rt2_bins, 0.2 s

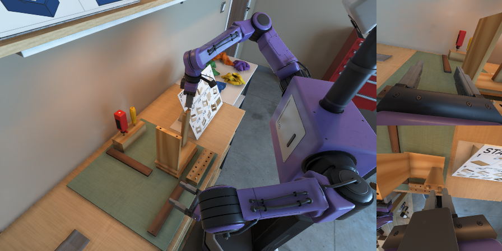R 494 -175 317, 1 1 -100, -2 -100 -1, 16. L 466 166 129, 95 -32 0, -32 -95 0, 72. Base. Camera 425 537 874, 6 -71 -70, -98 -17 9

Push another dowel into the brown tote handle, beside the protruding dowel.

0 128 128 128 128 128 128 254 128 128 128 128 128 128 61 128 128 128
